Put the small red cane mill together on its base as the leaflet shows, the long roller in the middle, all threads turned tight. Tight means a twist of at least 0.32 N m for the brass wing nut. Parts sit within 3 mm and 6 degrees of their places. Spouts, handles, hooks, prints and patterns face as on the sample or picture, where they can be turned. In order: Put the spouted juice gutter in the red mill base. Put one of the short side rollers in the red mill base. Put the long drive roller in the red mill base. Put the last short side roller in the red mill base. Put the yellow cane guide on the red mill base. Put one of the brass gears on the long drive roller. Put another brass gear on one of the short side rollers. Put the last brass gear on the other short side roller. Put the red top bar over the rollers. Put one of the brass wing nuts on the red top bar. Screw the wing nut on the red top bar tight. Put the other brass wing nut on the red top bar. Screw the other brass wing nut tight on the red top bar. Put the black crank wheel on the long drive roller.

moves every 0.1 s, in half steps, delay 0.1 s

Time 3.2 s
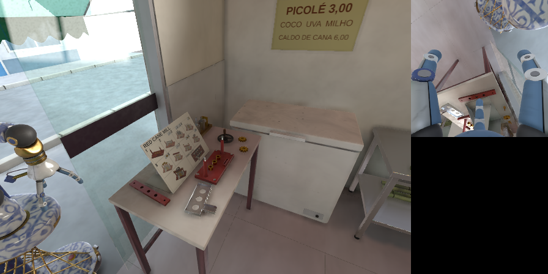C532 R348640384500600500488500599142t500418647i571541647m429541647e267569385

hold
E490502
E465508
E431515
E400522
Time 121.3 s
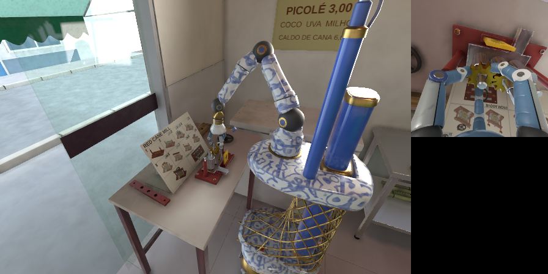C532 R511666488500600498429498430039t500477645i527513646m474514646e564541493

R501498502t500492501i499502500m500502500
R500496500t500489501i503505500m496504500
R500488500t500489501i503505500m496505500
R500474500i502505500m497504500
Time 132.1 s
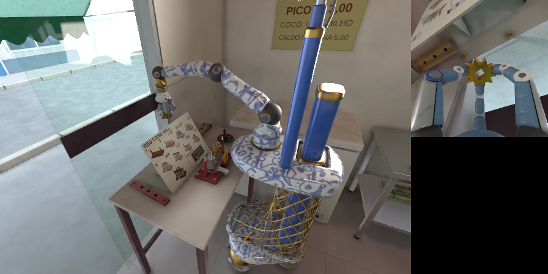C532 R432626522500600500400500494040t500470646i526517646m480512644e512565507

R519420468500506500500
R530440459500504500500i482484491
R539464453500504500500
R550486449500504500500
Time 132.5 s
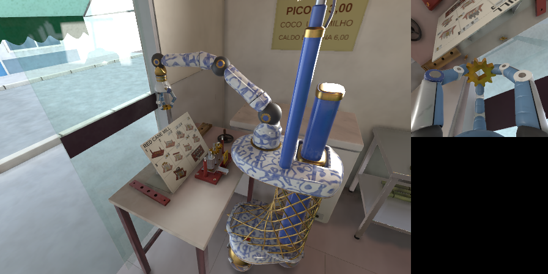C532 R437611515500600500400500498040t500470646i526517646m480512644e516556502

R561502439497504499500e567440494
R570516436497506499500
R575528436499506498500
R577534435499504498500
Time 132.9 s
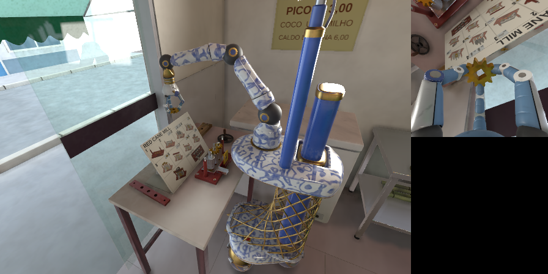C532 R450613502500600500400500502040t500470646i527516646m480512644e530543500

R578536437497504499500
R577540441497504499500
R577544441
R577544440499502498500
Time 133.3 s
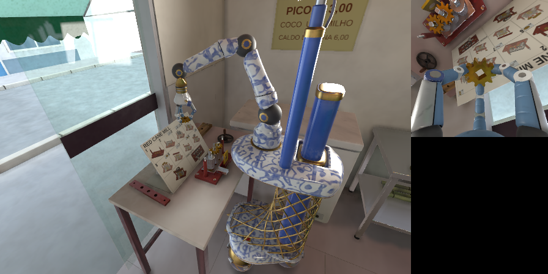C532 R467622488500600500400500505040t500470646i527516646m480512644e543533492

R577546441
R574548445i482484491m512493495
R573554447
R570560449
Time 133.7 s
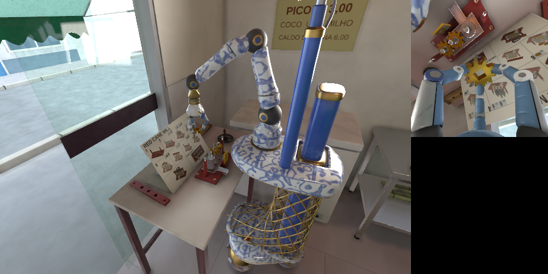C532 R483632476500600500400500506040t500470646i527516646m480512644e552527482

R563564454
R549562462
R532556473e478506516
R518544486e474510522
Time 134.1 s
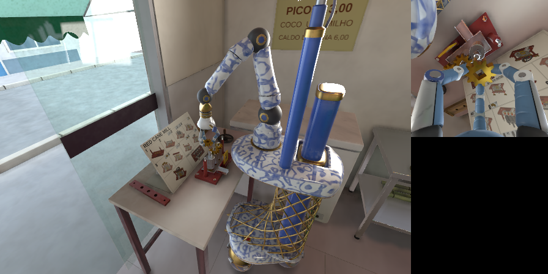C532 R496646467500600500400500506040t500470646i527516646m481512644e554526478

R508534494
R503526497
R499518498
R500510500
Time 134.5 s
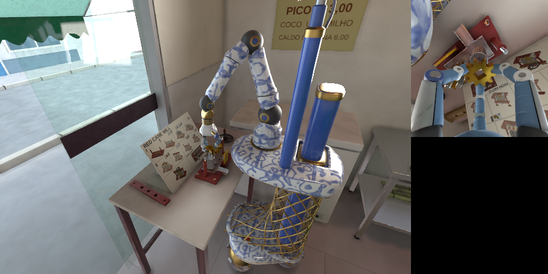C532 R498654465501600499400501506040t500470646i527516646m481512644e548529482

hold
hold
hold
hold
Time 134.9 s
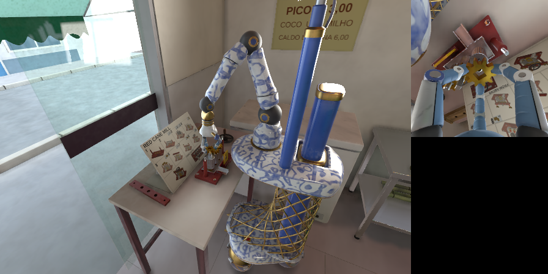C532 R498654465501600499400501506040t500470646i527516646m481512644e547529483

hold
R501508502
R502518504498500501500m511493496
R502524504
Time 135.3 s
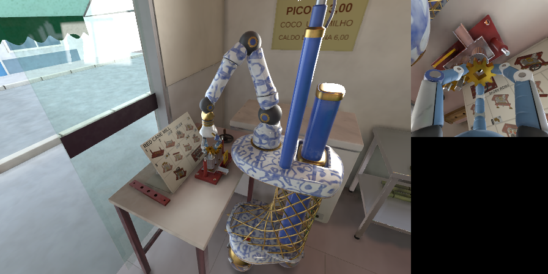C532 R498656466500600499400500506040t500470646i527516646m481512644e546529483

R501526502
R502522499
R500514500
hold
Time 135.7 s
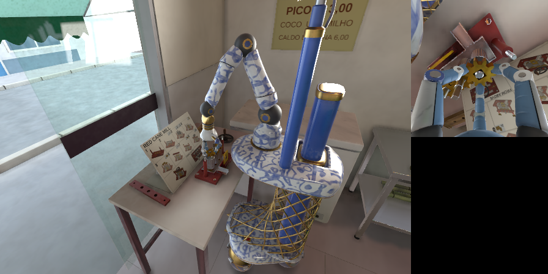C532 R498661466500600499400500506040t500470646i527516646m480512645e542532485

R500500500
hold
hold
hold
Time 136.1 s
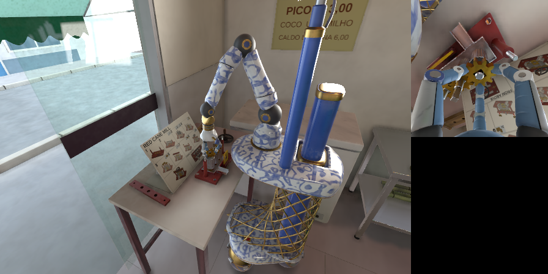C532 R498661466500600499400500506040t500470646i527516646m480512645e541532485

R500502500503500501500
R502504499
R502506499503500501500
R500508500
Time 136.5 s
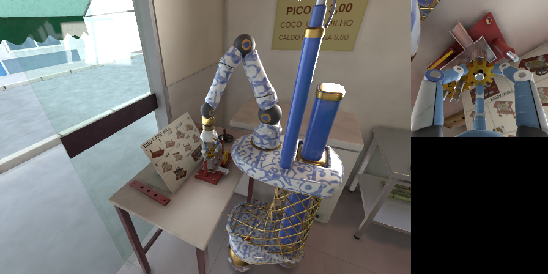C532 R498662466500600500400500506040t500470646i527516646m480512645e540532484

R500510500
R500512500
R500512500
R500510500
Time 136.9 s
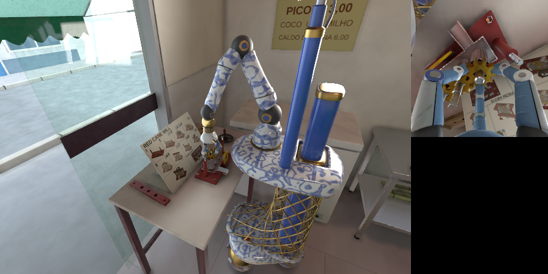C532 R498665466499600500400499506040t500470646i527516646m480512645e538533484

Rt501517494i481484491m510493495
hold
hold
hold
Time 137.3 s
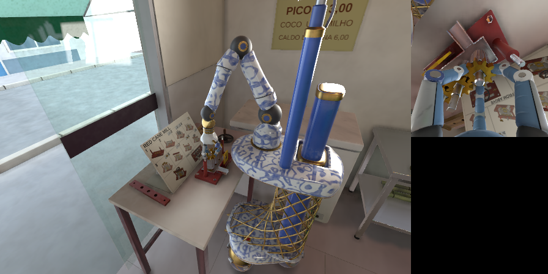C532 R498666466500600500400499506040t500470646i527516646m480512645e537533484

hold
Rt500509497i490492496m505496498
Rt500501500i499500500m501500500
R500498500t500499500i501500500m499500500
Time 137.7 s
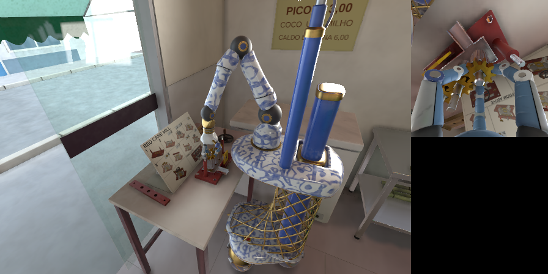C532 R498666466500600500400499506041t500469646i527517646m480512645e537533484

R500496500t500499500i501500500m499501500
R500488500t500499500i501500500m498501500
R500474500t500498500i502500500m498501500
R497454499500498500500i502501500m498501500
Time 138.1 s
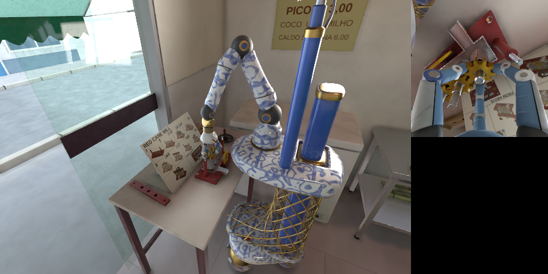C532 R498664466500600501400500506046t500467646i529518646m478514645e538533484

R490438496500494500500t500498499
R482442494500492500500t500499500i501500500m494503501
R477454492499490498500i500499500m494503501
R477468492499490498500m494503500
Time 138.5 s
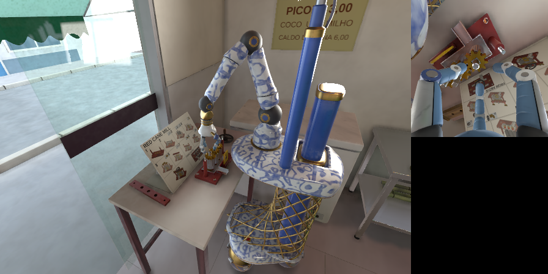C532 R495652465499600501400499501051t500465646i531518646m474515646e547529482

R482478494500492500500m496502500
R487484495
R490490496
hold
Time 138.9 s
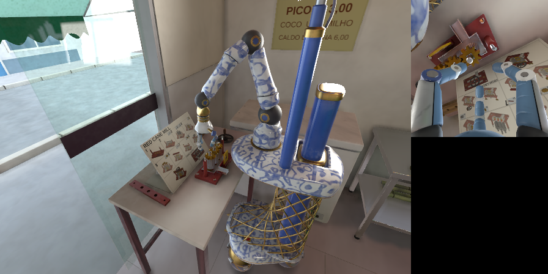C532 R492648464500600501400500497055t500465646i531518646m470518646e548528481

hold
hold
hold
B500504500
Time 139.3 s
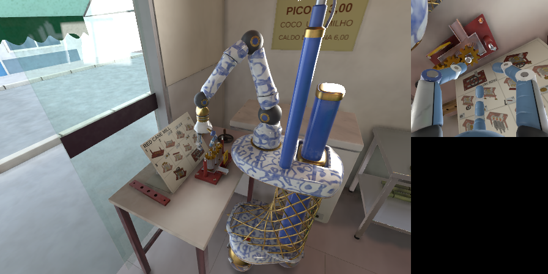C532 R491647464499600501400500497055t500465646i531518646m470518646e548529481

B500512500
B500521500
B500529500
B500536500
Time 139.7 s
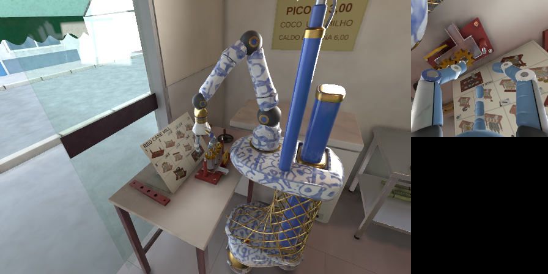C532 R488647458499600501400499497055t500465646i531518646m470518646e546529477

B500541500
B500545500
B500548500
B500548500
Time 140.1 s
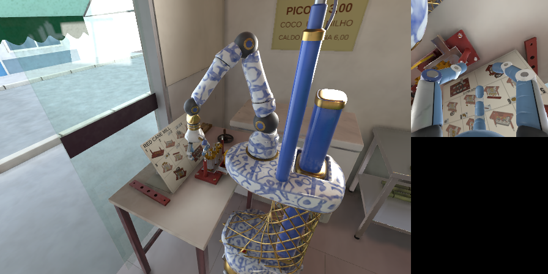C532 R480647442499600501400499497055t500465646i531518646m470518646e538529462

B500548501
B500545501
B500542500
B500536500
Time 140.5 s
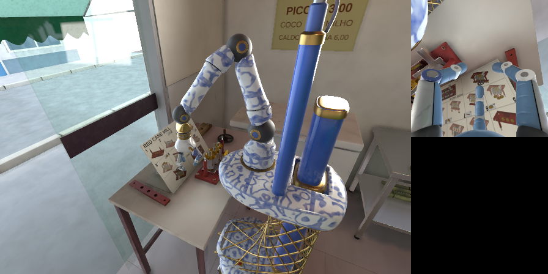C532 R471648424500600501400500496055t500465646i531518646m470518646e528529444

R501498502 B500530500
B500522500
B500513500
hold
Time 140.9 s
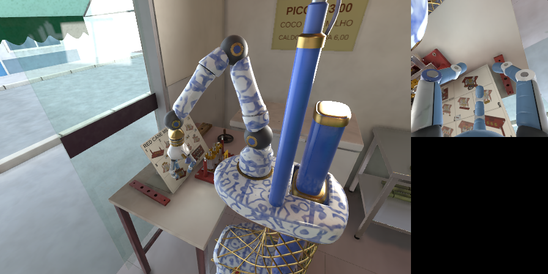C532 R465647413500600501400500496055t500465646i531518646m470518646e522528432

hold
hold
hold
R497500499t500499500i501501500m499500500
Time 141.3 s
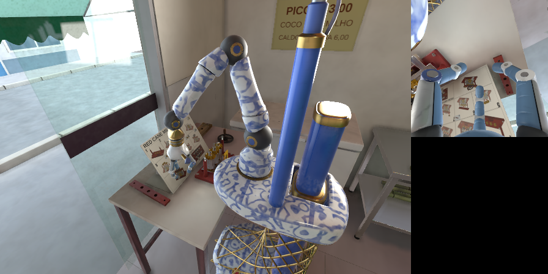C532 R465647413499600501400499496055t500465646i531518646m470518646e522528431

R489502500t500493500i506503500m494503500
R476508499500496500500t500489500i509505500m491505500
R454516493500488500500t500491500
R433522489500478500500
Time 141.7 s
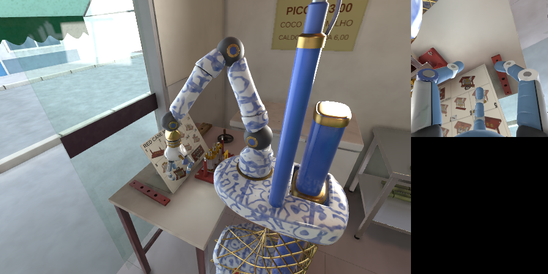C532 R461649413500600501400500494069t500457646i536521646m464521646e519530432

R417530487500468500500
R409536486500462500500
R407540485501456502500
R409544484501452502500
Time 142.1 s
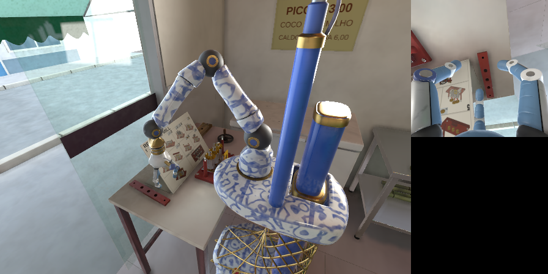C532 R444655410501600500405501470075t500454646i539523646m461523646e502540438

R411548490501450502500
R413550495498450501500
R421552507498452501500
R432552520501458502500
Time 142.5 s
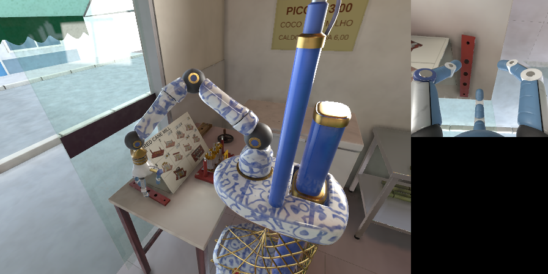C532 R425666408501600500422501438075t500454646i539523646m461523646e485556441

R452546535502466504500
R470540547499470503500e485544532
R487530551499478503500e498530538
R498522546501484502500
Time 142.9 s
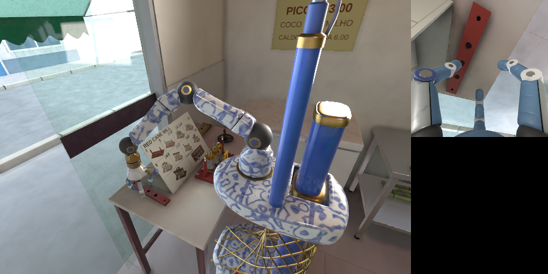C532 R415676416501600500440500420075t500454646i539523646m461523646e477569445

R504516535501488502500
R505514526500492500500
R503512516
R501510508
